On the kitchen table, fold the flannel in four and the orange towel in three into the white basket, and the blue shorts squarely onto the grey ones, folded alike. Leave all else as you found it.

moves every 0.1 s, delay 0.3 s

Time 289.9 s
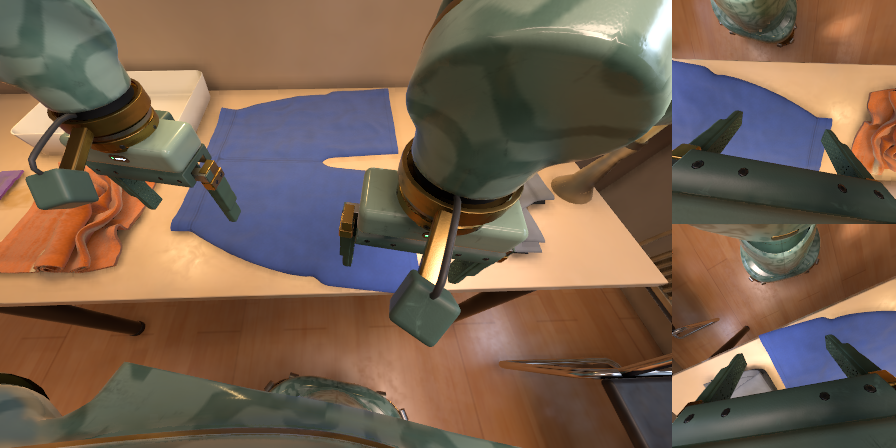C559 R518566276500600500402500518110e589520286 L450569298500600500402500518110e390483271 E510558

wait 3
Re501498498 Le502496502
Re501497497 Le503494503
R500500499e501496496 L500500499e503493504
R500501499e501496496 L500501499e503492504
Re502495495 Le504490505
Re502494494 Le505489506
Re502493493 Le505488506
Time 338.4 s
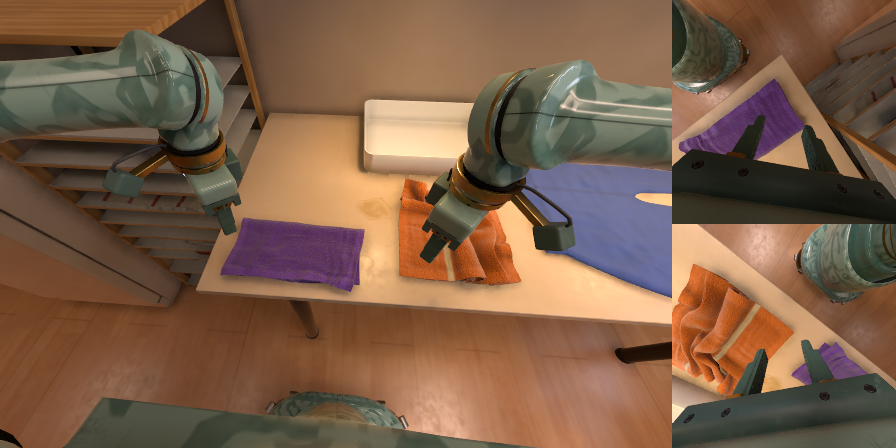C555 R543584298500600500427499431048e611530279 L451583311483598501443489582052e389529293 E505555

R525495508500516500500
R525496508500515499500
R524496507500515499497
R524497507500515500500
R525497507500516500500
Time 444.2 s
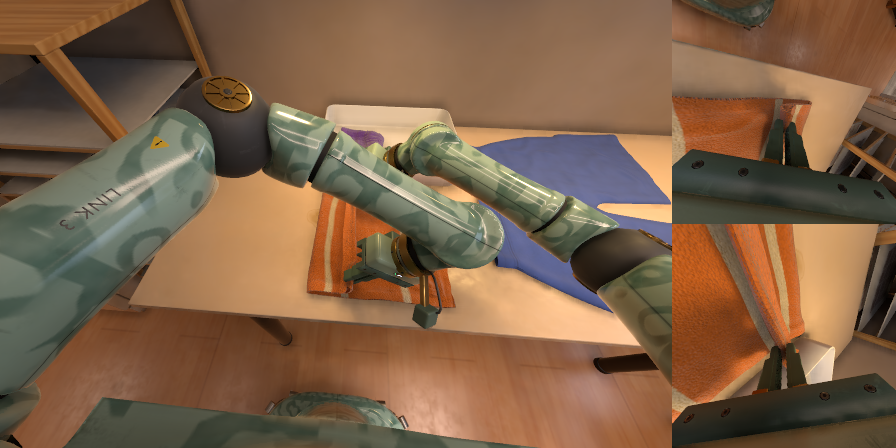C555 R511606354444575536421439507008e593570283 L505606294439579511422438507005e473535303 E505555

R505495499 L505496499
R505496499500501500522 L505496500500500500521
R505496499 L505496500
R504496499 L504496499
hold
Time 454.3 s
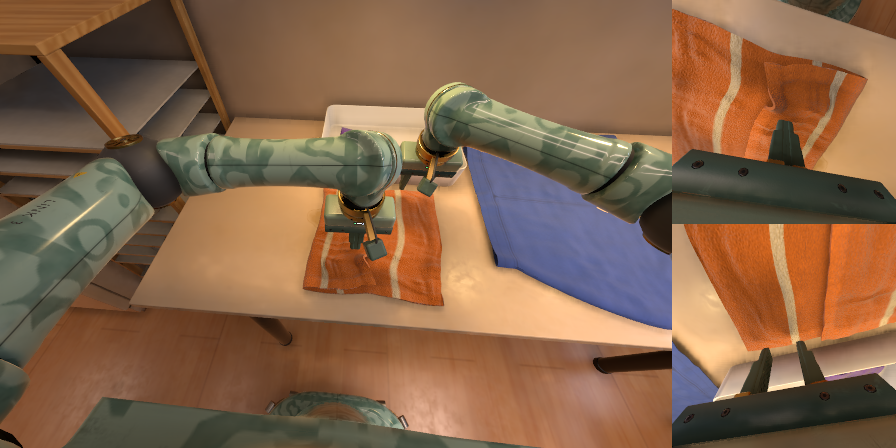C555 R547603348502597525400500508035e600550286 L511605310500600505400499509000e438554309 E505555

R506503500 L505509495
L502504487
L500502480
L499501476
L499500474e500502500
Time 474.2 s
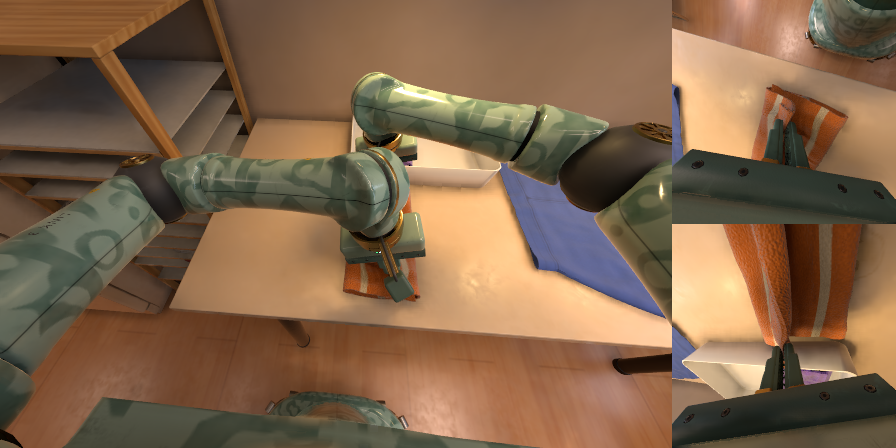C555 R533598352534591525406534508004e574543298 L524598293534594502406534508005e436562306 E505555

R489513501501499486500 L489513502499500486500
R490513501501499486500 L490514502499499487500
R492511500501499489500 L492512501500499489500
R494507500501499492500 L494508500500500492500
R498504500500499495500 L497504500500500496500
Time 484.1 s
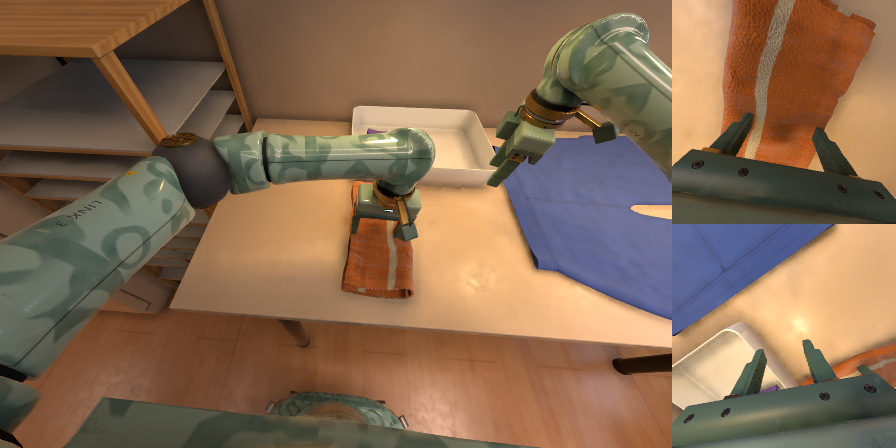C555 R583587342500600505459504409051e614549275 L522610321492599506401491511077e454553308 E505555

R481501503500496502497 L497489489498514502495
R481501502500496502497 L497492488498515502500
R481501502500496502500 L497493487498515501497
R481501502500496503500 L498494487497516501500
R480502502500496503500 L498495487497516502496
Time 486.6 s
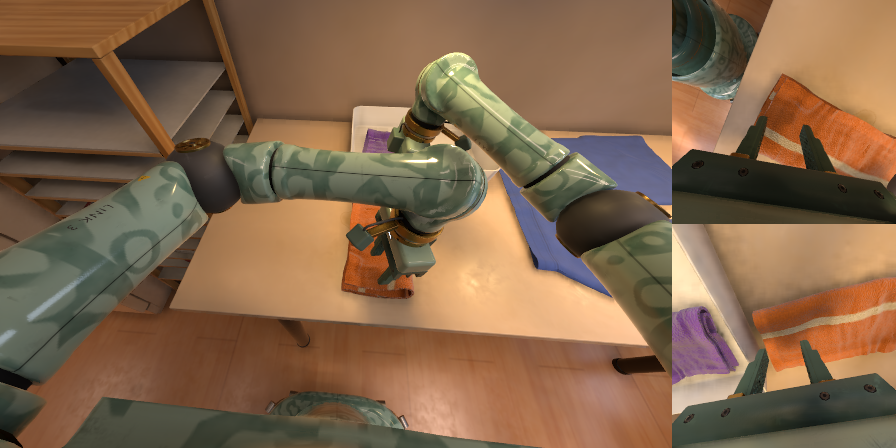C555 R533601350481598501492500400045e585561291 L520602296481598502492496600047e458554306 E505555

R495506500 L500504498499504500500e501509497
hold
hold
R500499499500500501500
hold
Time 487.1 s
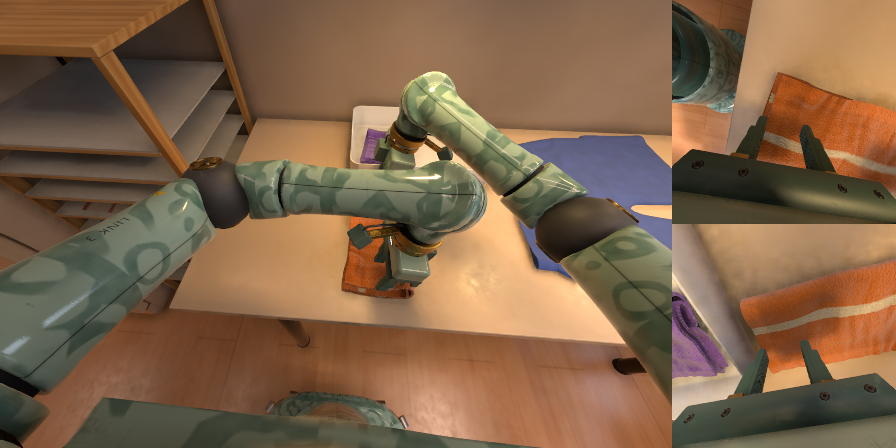C555 R527606350480598501492500400045e580564291 L521606295480598502508500600047e460559304 E505555

L500500500
R500503499 L500503502
R500506499 L501506504
R501508500 L501507505
R501507500 L501506504
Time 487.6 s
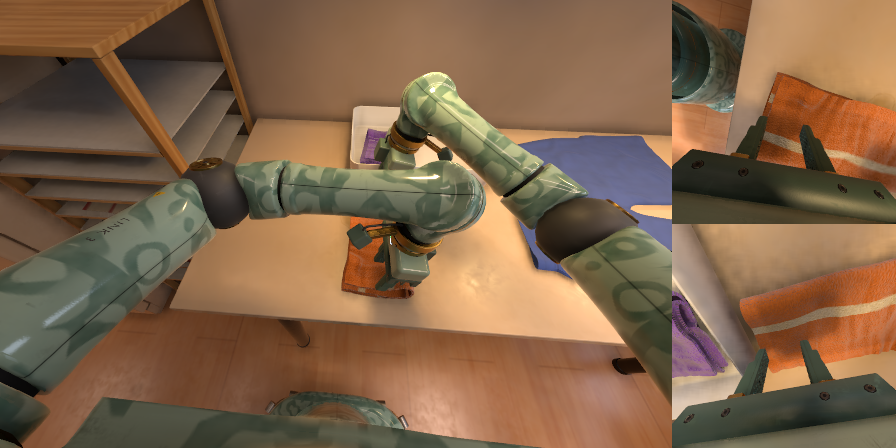C555 R527606350479598501492500400045e580564291 L521606295480598502508500600047e460559304 E505555

R500504499 L501504502
hold
hold
hold
R500501500 L499501500
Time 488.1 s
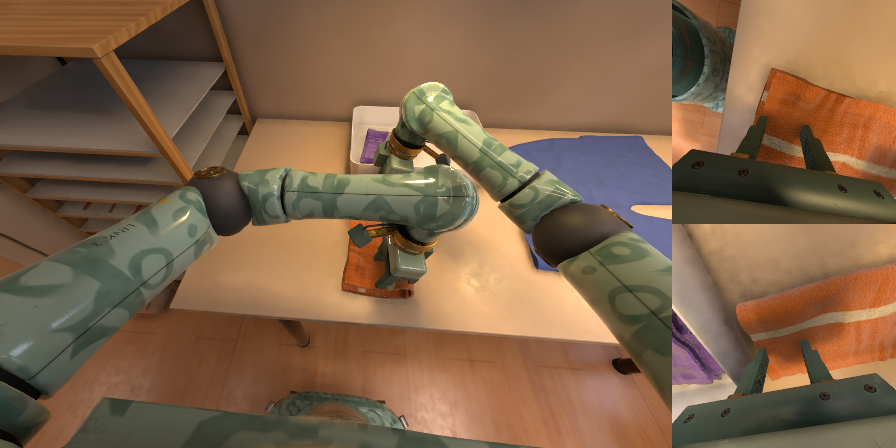C555 R527610350479598501492500400045e580566290 L522609297480598502508500600047e460562303 E505555

R500504500 L499503500
R499506500 L500505499
R499506499 L500506499
R500505499 L500506499
R500505499 L500504499
R500504500 L500503499
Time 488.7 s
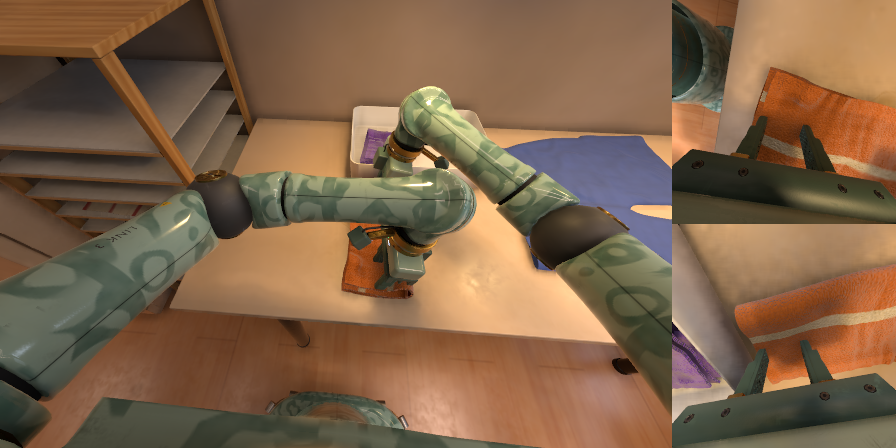C555 R527612350479598501492500400045e579567290 L521611297480598502508500600047e460563303 E505555

R500503500
L500503499
R500503500 L500503500500500501500
hold
L500503499500500500500
hold
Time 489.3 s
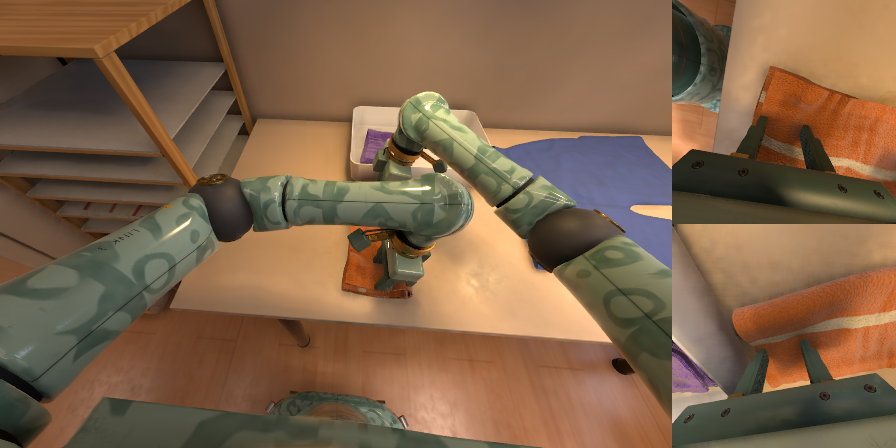C555 R527613350479598501492500400045e579568290 L522612298480598502508499600047e460565302 E505555

hold
R500503499500500500495 L500502500499500500494
R500503498 L500503501
R500503497500500500493 L500503502500500500490
R500503497
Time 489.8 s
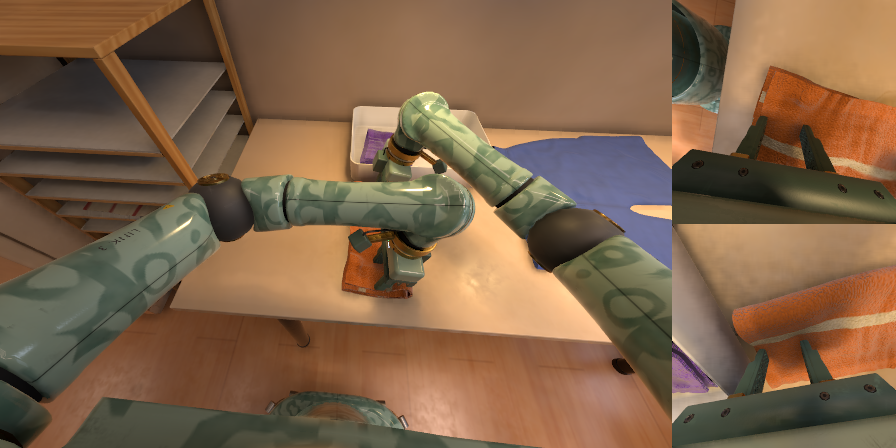C555 R527613350479598501492500400045e579568290 L522612298479598503508499600047e461564303 E505555

R500504497500500500496 L499503502500500500495
R500504497 L499503503
R500503497500500499494 L500503503500500500495
R500504497 L500503503
R501504497499500500494 L499503502500500500494
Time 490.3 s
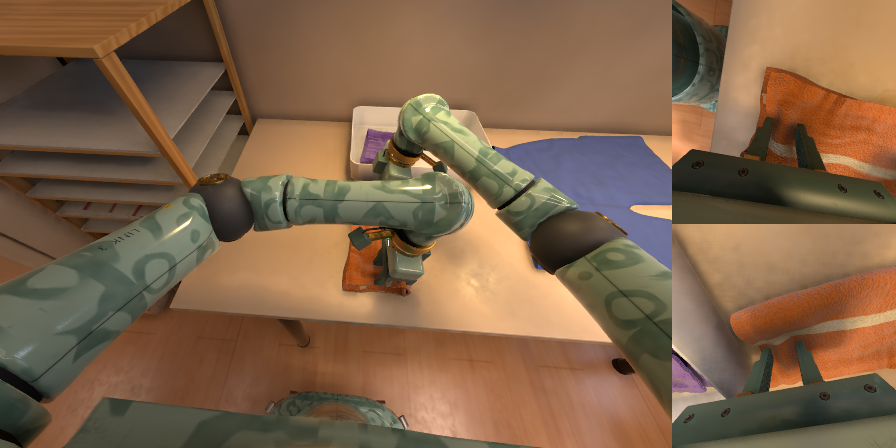C555 R527614349479598502492501400032e580569289 L522612299479598503509499600031e460564303 E505555

R501504496 L499503503
R500504496499500500495 L499503503500500500495
L499503503
R500504497500500500494 L500503503500499500494
R500504496 L500503504
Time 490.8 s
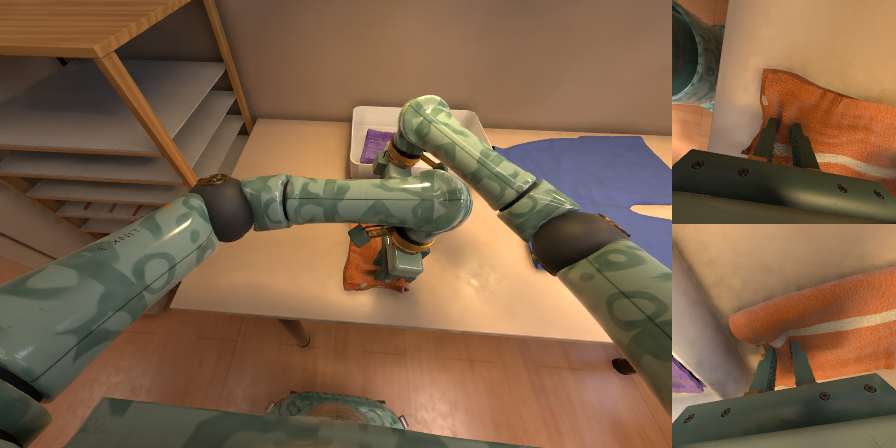C555 R527614348479598502492500400017e581569289 L522612300480598503509499600018e460565303 E505555

R500504496499500500494 L500503503500500501493
R500504496499500499494 L499503504500500501493
R501504497499500499495 L499503503500500500494
R501504498499500500495 L499503503501500500494
L499503502501500500494
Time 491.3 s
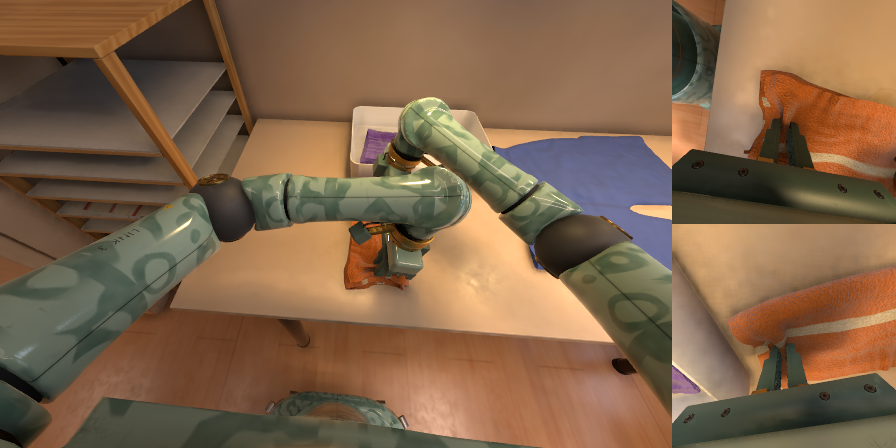C555 R527614347479598502492501400009e582569288 L522612301479598502509500600012e461565303 E505555

hold
R500505499
hold
R501504499
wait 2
R500502499 L500501501
R500499499 L500498501
R500494499 L499494501
R501490499 L499489501
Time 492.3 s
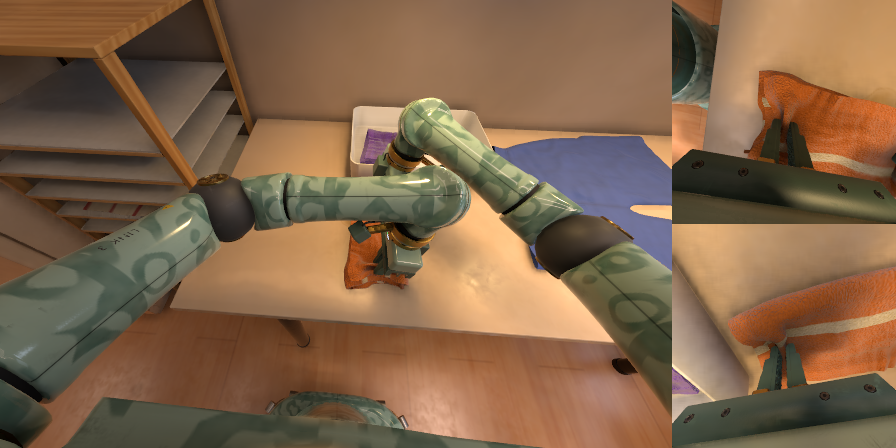C555 R527614346479598502492500400008e582570288 L522612301479598502509500600011e461565303 E505555

R500488499 L500487500
R500488499 L501487499
R500489499 L500490499
R500492500 L500493499
L500496499
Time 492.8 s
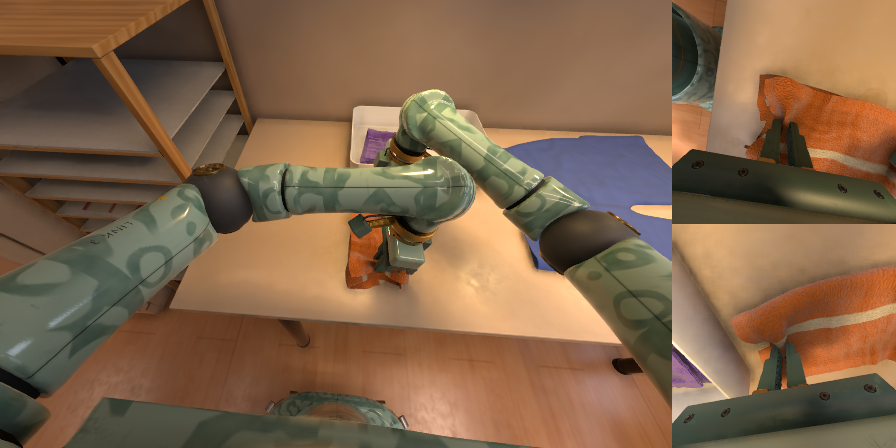C555 R527610346479598502492500400008e583567289 L522608302479598503509499600011e460561304 E505555

R500499499
hold
hold
R500496500 L500496500
R500492500 L500492500
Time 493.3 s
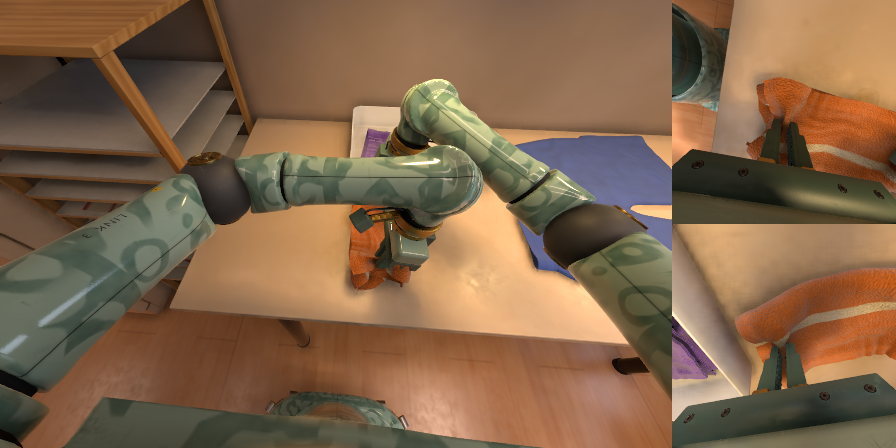C555 R527607346479598501492500400008e583566289 L522605301479598503509499600011e461557305 E505555

R500488499 L500488500
R499486499 L500486499
R499485499 L500485499
R500485500 L500485499e500491502
R500487499 L500487500
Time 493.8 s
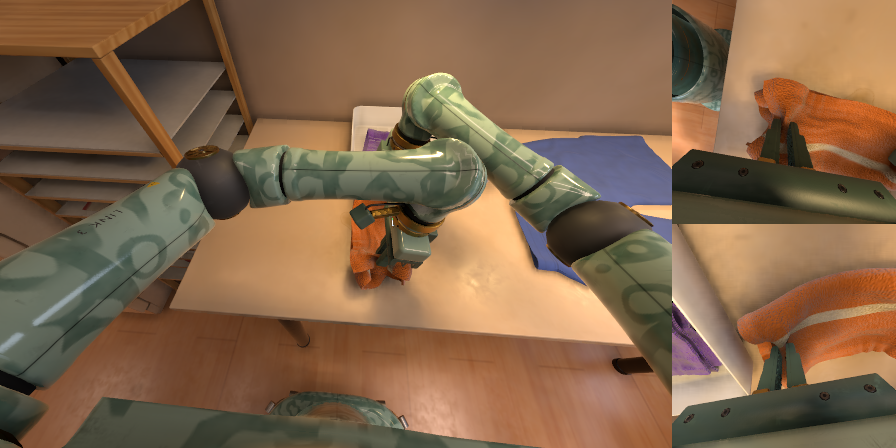C555 R527604346479598502492500400008e583564290 L522602301479598503509499600011e461555305 E505555

R500490499 L500490500
hold
L500498499
hold
hold
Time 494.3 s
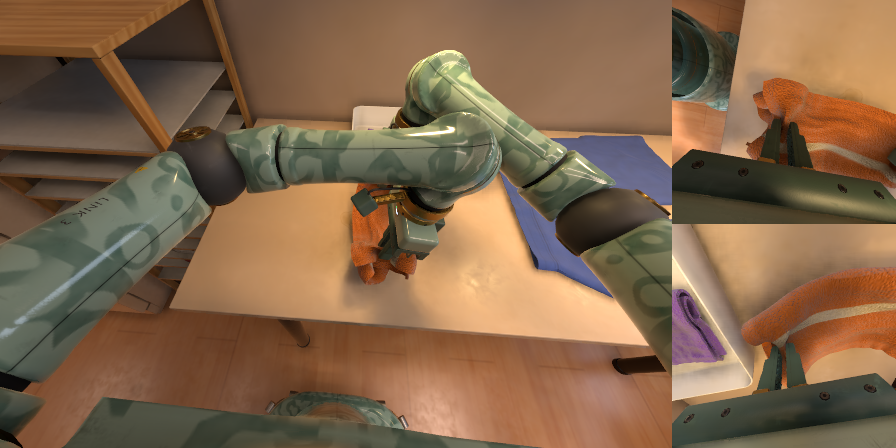C555 R527597346479598502492500400008e584560291 L522595301479598503509499600011e461549307 E505555

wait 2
R500501497 L500502497
R499504494 L500505494
R499508491 L499508491
R500510490 L499510489
R500511490 L499512489
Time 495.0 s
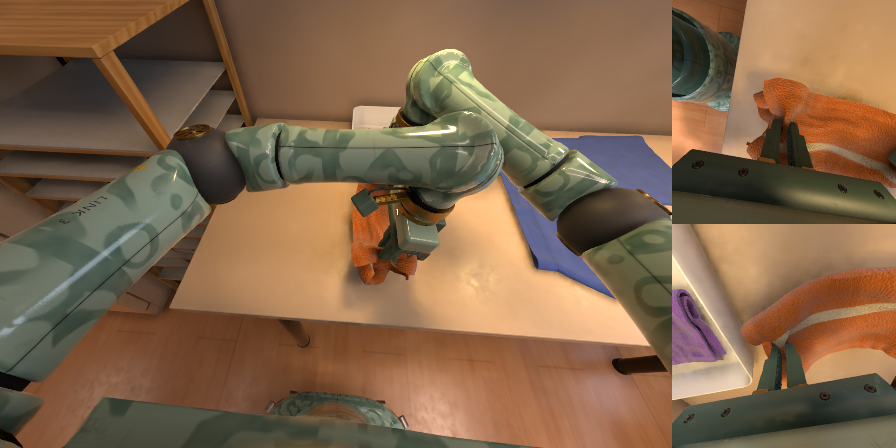C555 R527597345479598502492500400008e584560291 L522596301479598503509499600011e461549307 E505555

R499513490 L499513490
R499513492 L499513492
R500513494 L499514494
R500513495 L500514495
R500514496 L500514496e499516495
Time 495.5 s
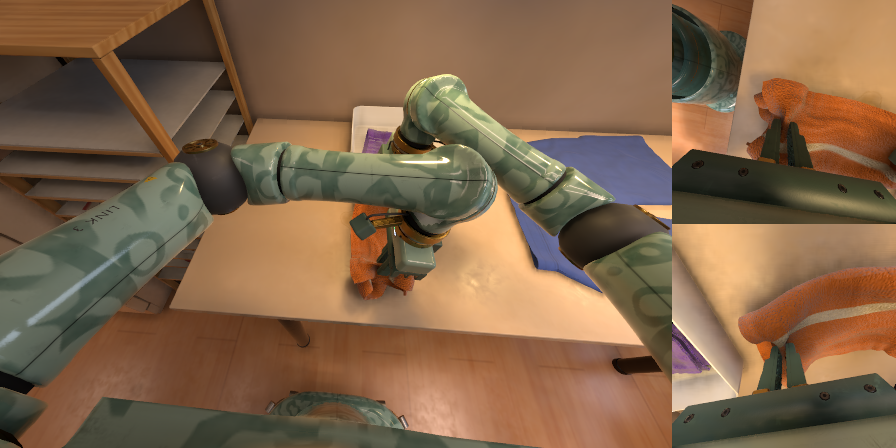C555 R526604340479598502492500400008e587564289 L521602296479598503509499600011e461553306 E505555

R499512497 L500512497
R499508498 L499509498
R500504499 L499505499
L500502499
hold
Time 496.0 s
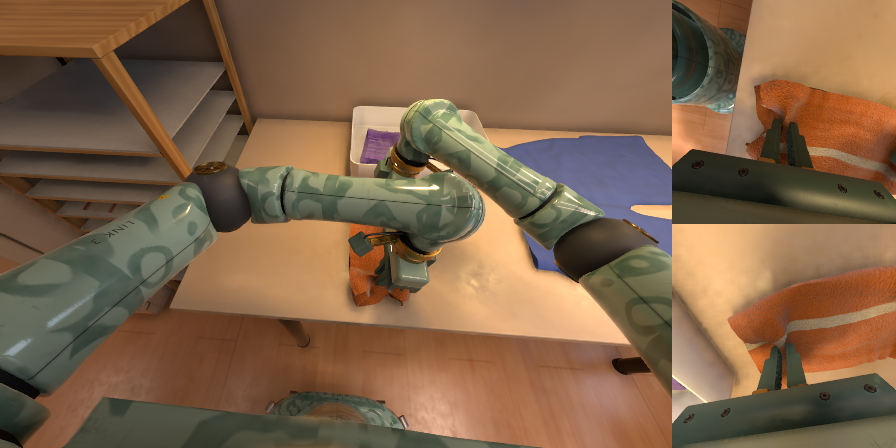C555 R526611338479598501492500400008e587569286 L521609294479598502509499600011e461561304 E505555

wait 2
L500500500
R499501499 L500501500
hold
L500501499
R500500500 L500501499
R500501500
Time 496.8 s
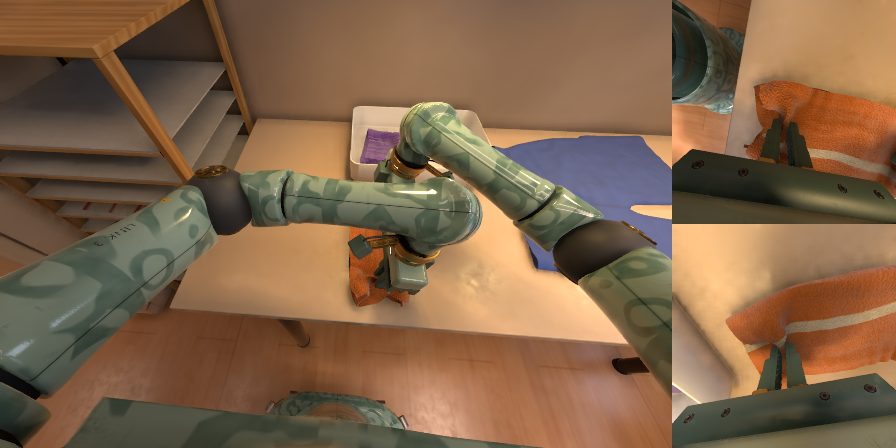C555 R526611338479598502492500400008e587569286 L521610294479598503509499600011e461562303 E505555

L499501500
hold
hold
hold
R500500501500500500510 L500500498500500500510
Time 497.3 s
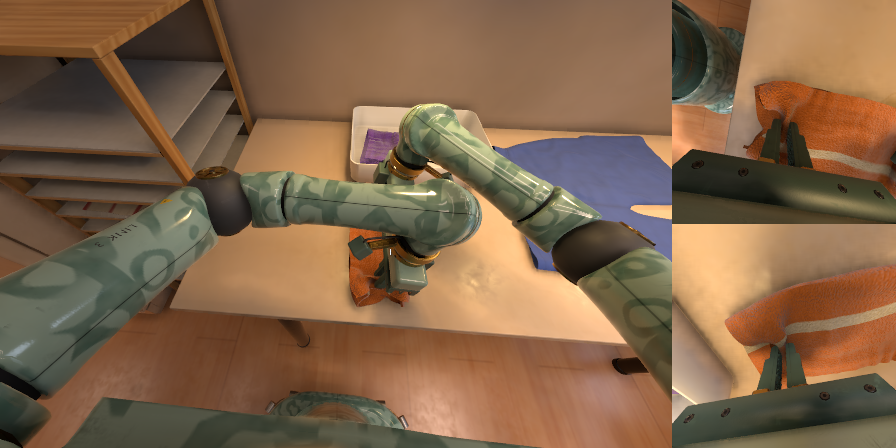C555 R526612338479598501492500400008e587570286 L521611294479598503509499600011e460562303 E505555

R500500503500500500507 L500500496500500500506
R500499504500500500504 L500500495
R500499503 L500500495500500500505
R500499503501500500510 L500500496500500500511
R500499502 L499500497
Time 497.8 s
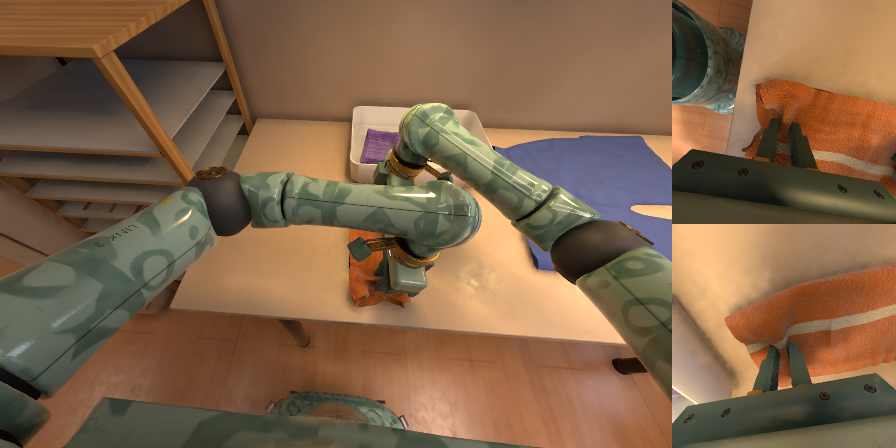C555 R526612339479598501492500400015e587570286 L521611293479598502509499600017e460562303 E505555

R500499502500500500505 L499499497500500500505
R500499502
R500500502500500500506 L500500497500500500506
R500501502 L500501497
R500502502500500500506 L500502497500500500505
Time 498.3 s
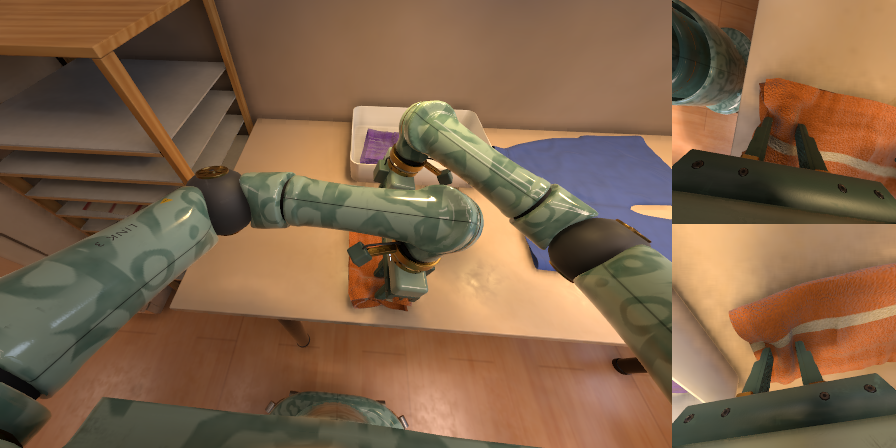C555 R527612341479598502492500400032e586569287 L521611291479598502509499600033e461562303 E505555

R500502502 L500502497
R500502502500500500506 L500501497500500500506
R500501502 L499501497
L499501497
R501501501
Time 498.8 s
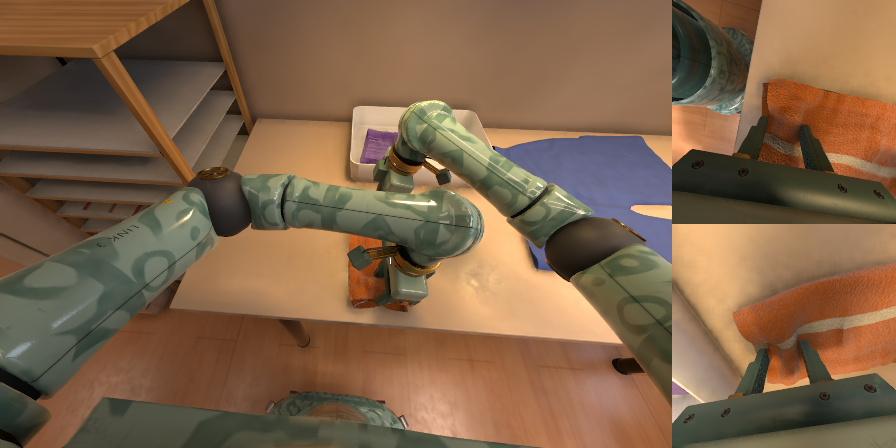C555 R527613342479598501492500400050e585569287 L521612290479598502509499600050e461562303 E505555

hold
hold
hold
R500500500
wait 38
R500497500 L500497500
R500493500501500500503 L500494500500500500503
R500491499 L500493499
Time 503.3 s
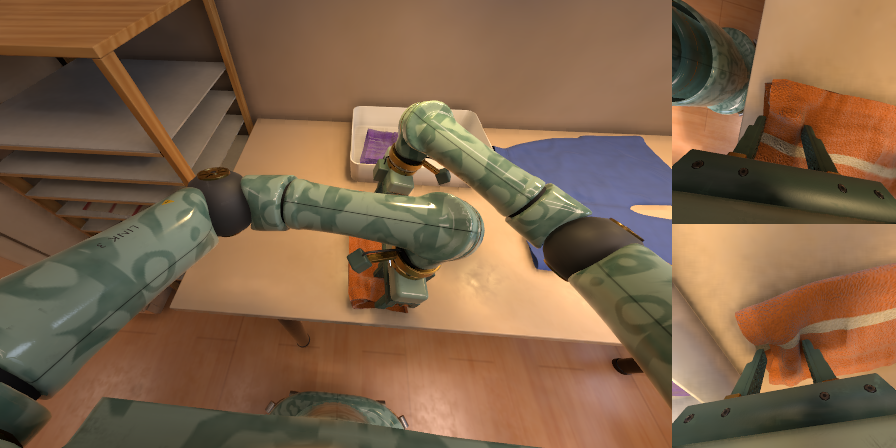C555 R527613343479598501492499400050e584569287 L521612289479598503509499600050e461562303 E505555

R500491500499500499513 L500493498501500500507
R500495504495500498500 L501496496504501498500
R500499507492499496500 L501500494508501497500
R500503505493499497500 L500504496507501497500
R500505502497499498500 L500506498504501498500
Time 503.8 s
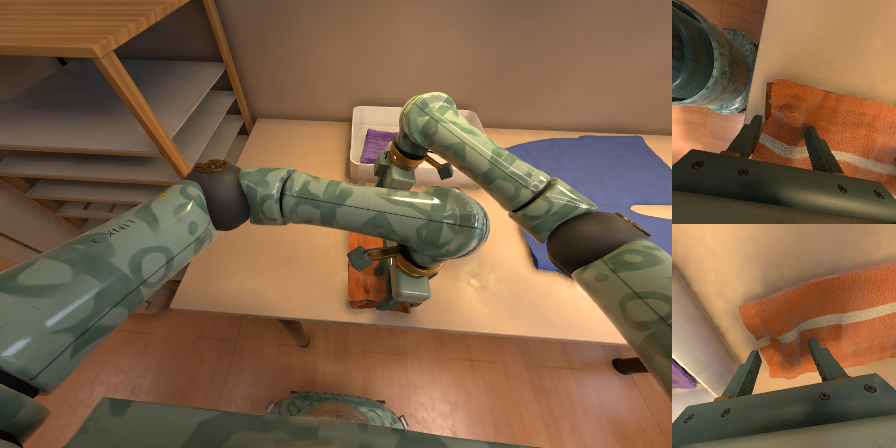C555 R527610343480598500492499400066e585568288 L521609289480598504509498600060e461560304 E505555

R500507500499500499500 L500507499
R500507500 L500506499
hold
R500501499
hold
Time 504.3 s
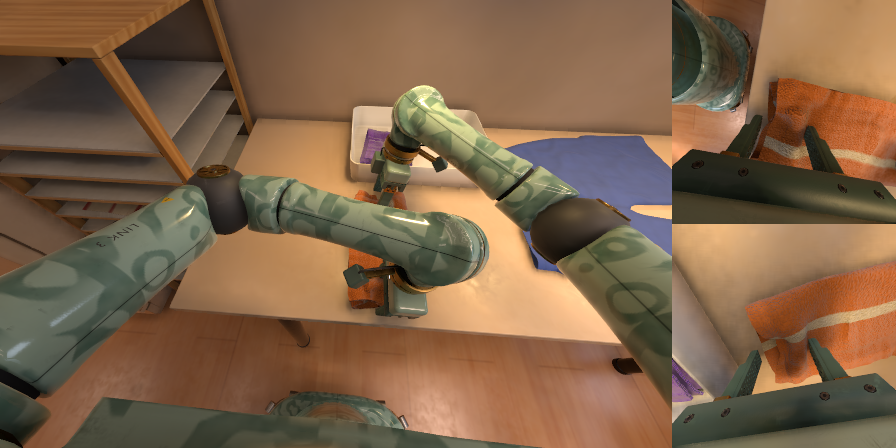C555 R527612345484598492493490401066e578565291 L521612287484598512510489599060e461562303 E505555

L500500500
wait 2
R499500500
R499502500 L500502500
R500503500 L500503500
R500504499 L500503499
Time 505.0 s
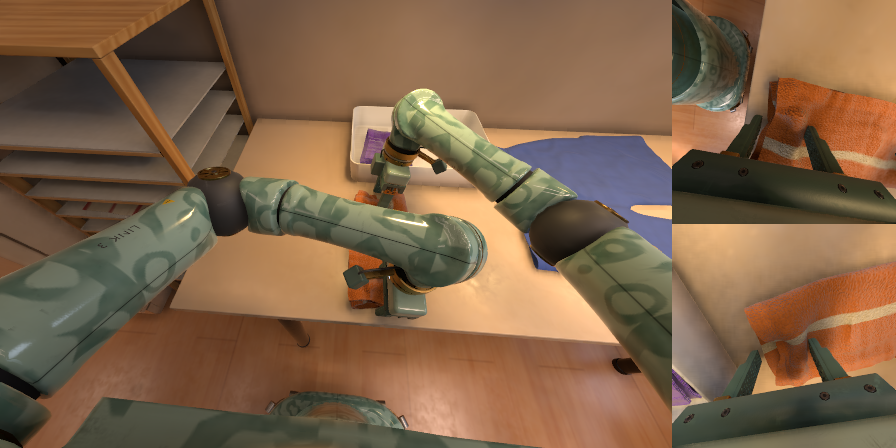C555 R527613345484598492493491401066e578565291 L521612287484598512510489599060e461562303 E505555

R500503499 L500503499
R500503500
R500502500500500500503
R500502500 L500503499
R500503500
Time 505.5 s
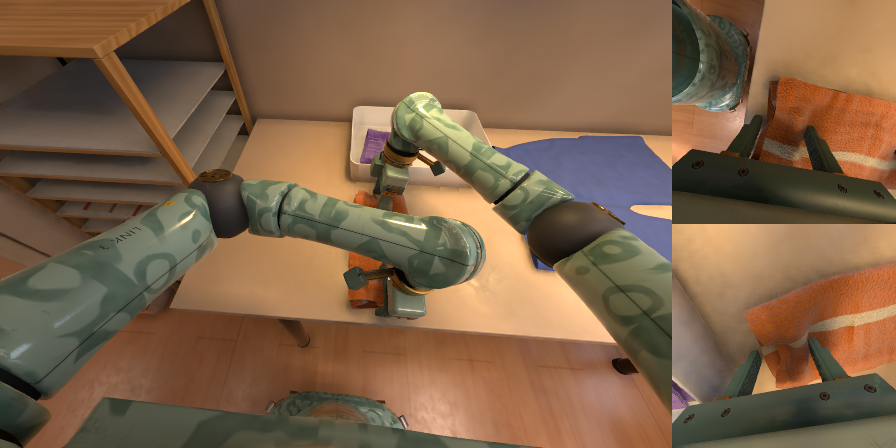C555 R527614345484598492493490401066e578566291 L521613288484598513510489599060e461563303 E505555

hold
hold
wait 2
R500502499501500500494 L499502500499500500497
R500503498500500500500 L499503501
R500503497500500500494 L500503501500500501495
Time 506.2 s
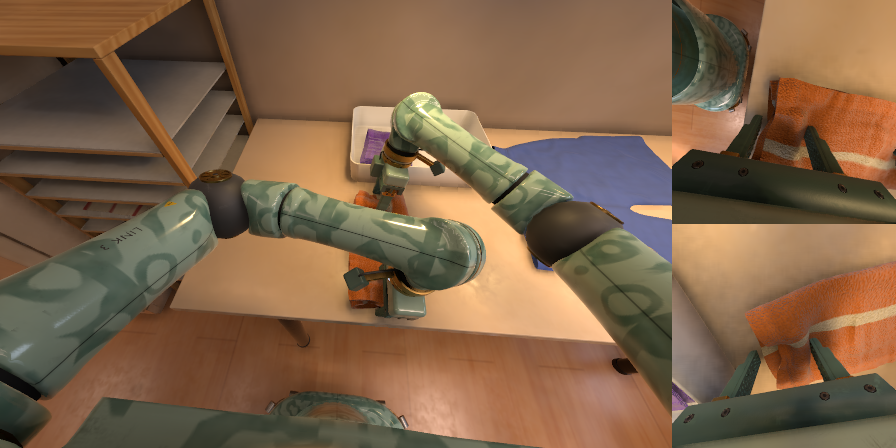C555 R527615345484598491493490401069e578566291 L521613288484598513510488599060e461563303 E505555

R500503497500500500500 L500503501
R500503497499500500496 L500503501500501500496
R500503497
R500504497499500500495 L499503501500500500496
R500503496 L500503502
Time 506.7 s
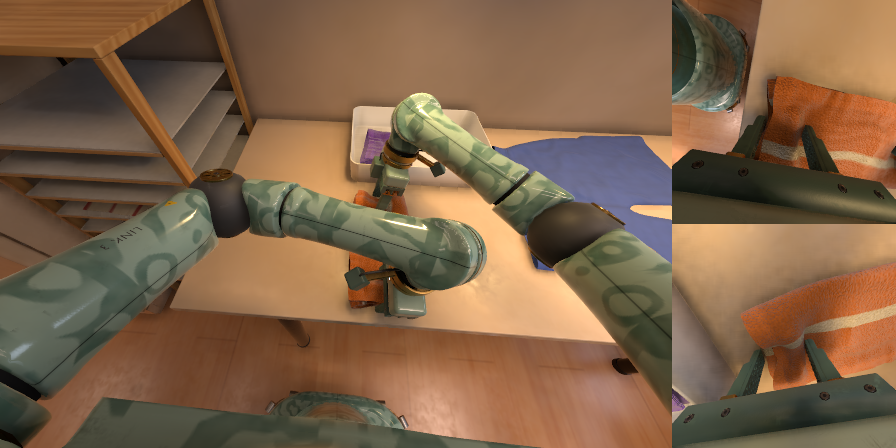C555 R527615344483598490493489401054e578566291 L521613289483598515510487599049e461563303 E505555

R500503497500499500495 L500503502500501500495
R500504496499499500500
R500504497499500500495 L499503501500501500496
R500503496499500500500 L500503502
R500503497499499500495 L500503502501500501495
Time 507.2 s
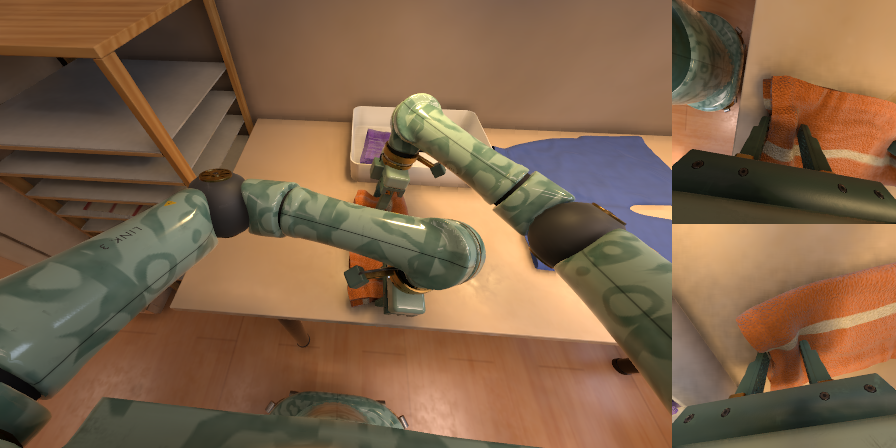C555 R527615343483598488494487401043e578566291 L521613290484597516511485598040e461563303 E505555

R500503497498499500500 L500503502
R500504497498500500495 L499503502501501500495
R500503496498500500500 L499503503501501500500
R500503496498499500494 L500504502501500500496
R500504497498499500500 L500503502501500500500
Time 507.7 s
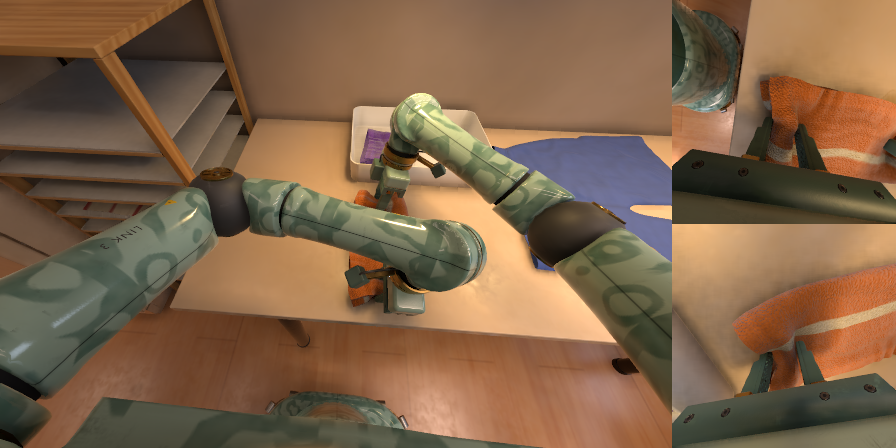C555 R527615341483597484494483402030e578566291 L522613291484597519511483598029e461562303 E505555

R501504497498500500495 L499503502501501500494
R501503496498500500500 L500503503502501500500
R500504497498500500490 L500503502501500500490
R500504498499500500490 L499503502500500500490
R500504499500500500492 L499504501500500500492
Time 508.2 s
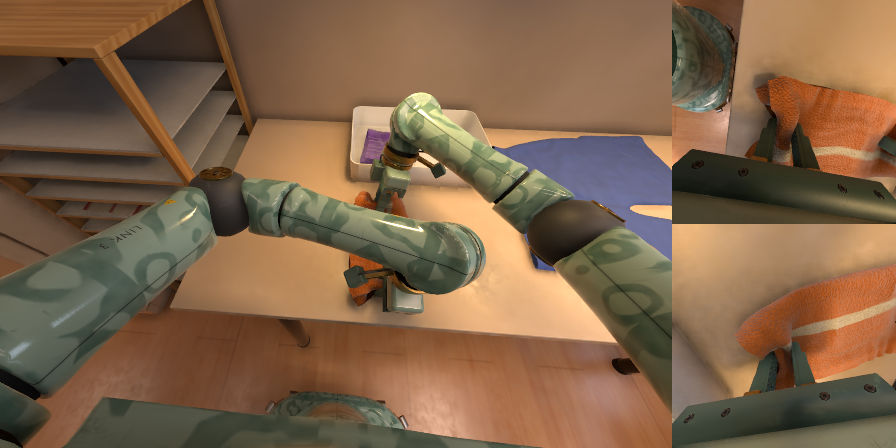C555 R527614340483597481495480402020e578566291 L522613292485596522512479597021e461562303 E505555

R500504499500500500492 L499503501500500500492
R500504499500499500493 L499503500499500501493
R500504499500499500493 L500504500499500501493
R500504499500500500494 L500503500500500500493
L499503500
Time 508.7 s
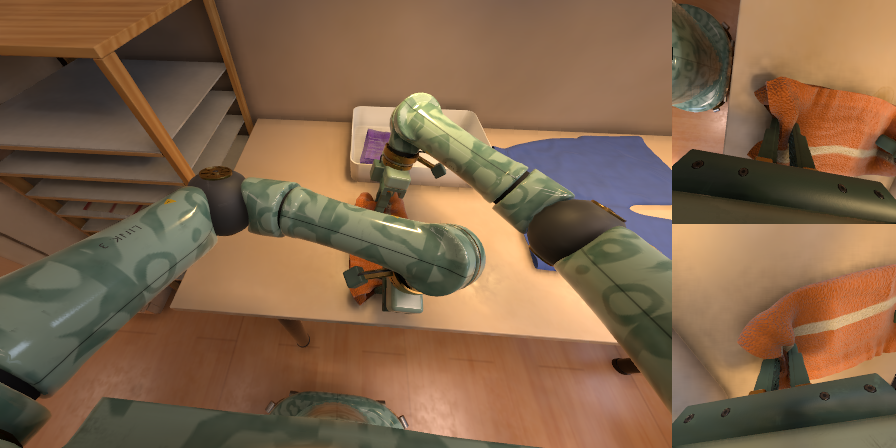C555 R527614339483596480495479402013e578565292 L522613293485596524512478597014e461562303 E505555

L499504500499500500500
R500503499
hold
hold
R500498499 L499498500
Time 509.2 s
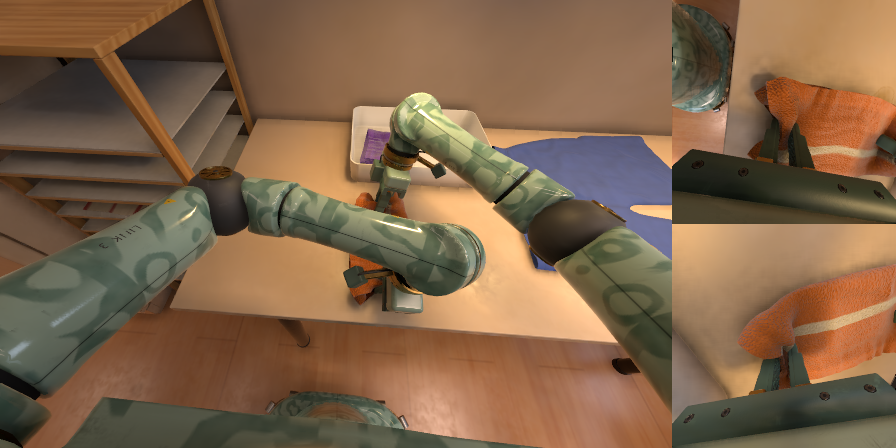C555 R526614339483596480495479402013e578565291 L522613293485596524512478597013e461562303 E505555

R500492499 L499492500
R500484499 L500483500
R500477499 L501476499
R500474499 L501475499
R500476499 L500476499e501481504
R501476500499503500500 L498475501500503500500e498483504
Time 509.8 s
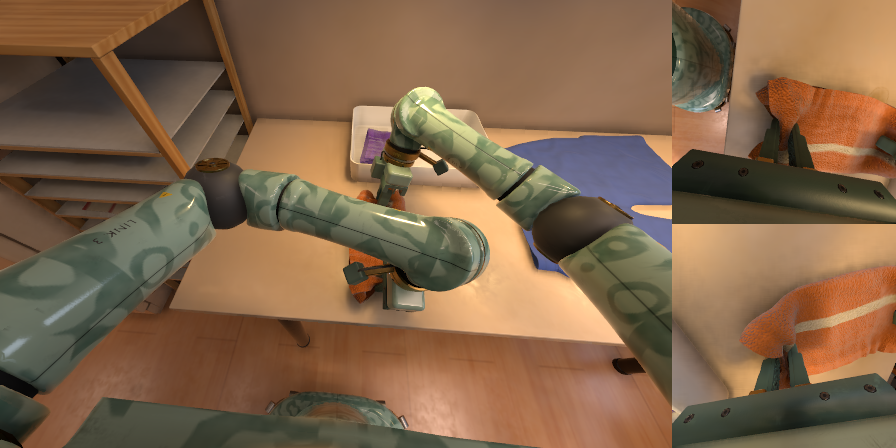C555 R526611339483596480495479402013e579563291 L521609292485596523512479597013e461558304 E505555

R502475502499506500500 L496474502500507500500
R504474503499508500500 L493475504500509500500
R505475504500509500500 L491476507500509500500
R506478504500509500500 L489478508500509500500
R506481504499510500500 L488481509501509500500
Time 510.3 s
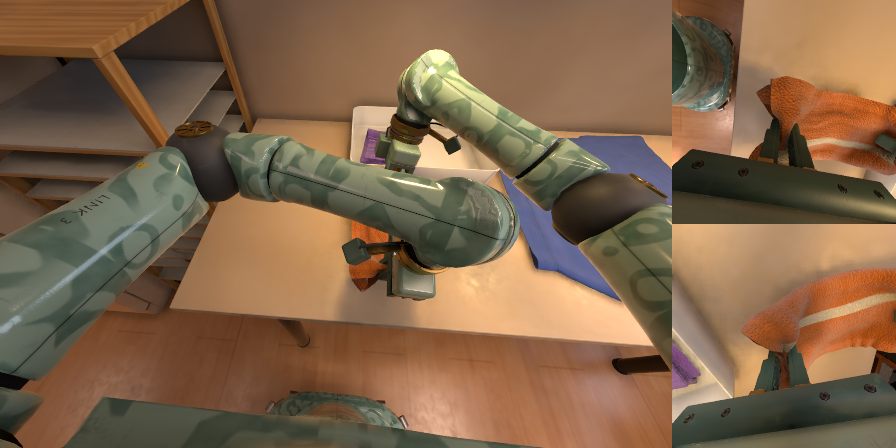C555 R527598339482596481491479403013e581555294 L521596293486596523517479596013e461547307 E505555

R505485504499511500500 L488485510501511500500
R505488504500512500500 L488488511500512500500e482496504
R505490505500513500500 L487490512500513500500e480499503
R505491504500513500500 L487491512501513500500
R503494502500509500500 L492495508501508500500
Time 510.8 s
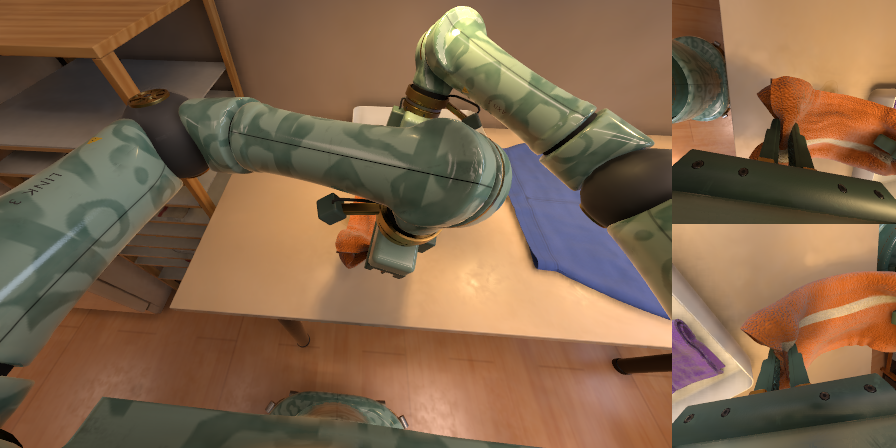C555 R530587342479596484474478406013e585548294 L515585298490596526533478592012e453541310 E505555

L497499502
L500500500
L500500499500501500500
hold
hold
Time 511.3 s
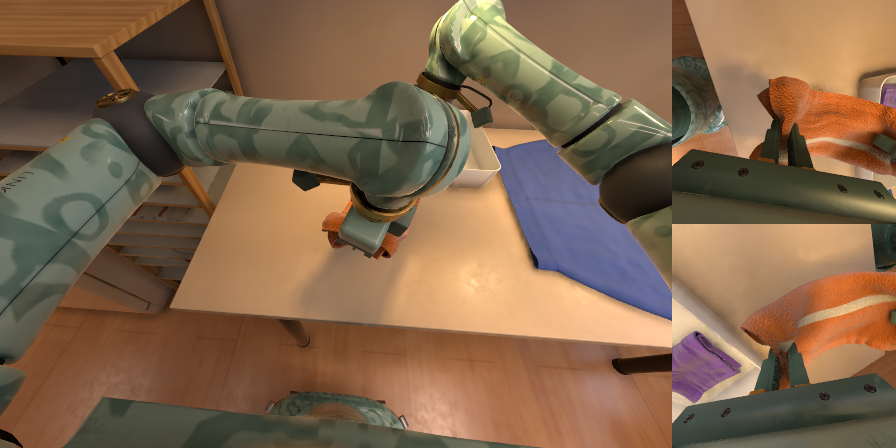C555 R532583343476596488459479412012e588545294 L510582302495596527548478585011e445541311 E505555

R501498500500503500500 L497498503500503500500
R502496501500507500500 L493496507500506500500e489499501
R503494503500510500500 L489494512501509500500e482499501
R504493503500512499500 L487493515501512500500e479504500
R505493503500513499500 L486493517500513500500
